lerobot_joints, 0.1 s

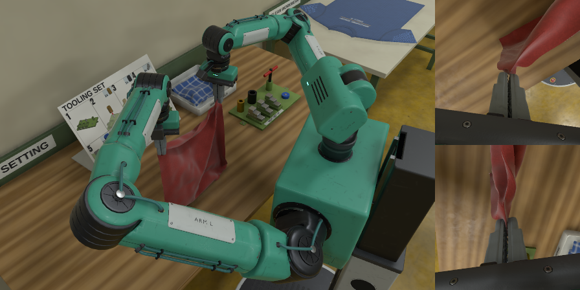R joints 114 48 -86 117 115 -102 -22, 456 -197 288, 0 -1 -100, 100 8 0, 3. L joints 128 30 -105 106 122 -87 10, 495 89 293, 1 0 -100, -87 -49 -1, 2. Torso joints 558. Base. Camera 27 687 1023, 32 -65 -69, -90 -44 -1
{"right_j1.pos": 114.1, "right_j2.pos": 48.0, "right_j3.pos": -85.6, "right_j4.pos": 117.4, "right_j5.pos": 114.9, "right_j6.pos": -102.1, "right_j7.pos": -21.6, "right_grip.pos": 3, "left_j1.pos": 127.9, "left_j2.pos": 30.2, "left_j3.pos": -104.5, "left_j4.pos": 106.4, "left_j5.pos": 122.1, "left_j6.pos": -86.7, "left_j7.pos": 10.2, "left_grip.pos": 1, "t1.pos": 557.8, "forward.pos": 0.0, "left.pos": 0.0, "turn_left.pos": 0.0}

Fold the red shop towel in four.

{"right_j1.pos": 111.4, "right_j2.pos": 48.1, "right_j3.pos": -87.8, "right_j4.pos": 114.2, "right_j5.pos": 110.3, "right_j6.pos": -100.6, "right_j7.pos": -26.1, "right_grip.pos": 5, "left_j1.pos": 124.3, "left_j2.pos": 27.2, "left_j3.pos": -106.2, "left_j4.pos": 100.8, "left_j5.pos": 119.1, "left_j6.pos": -85.1, "left_j7.pos": 7.2, "left_grip.pos": 1, "t1.pos": 557.5, "forward.pos": 0.0, "left.pos": 0.2, "turn_left.pos": 0.0}
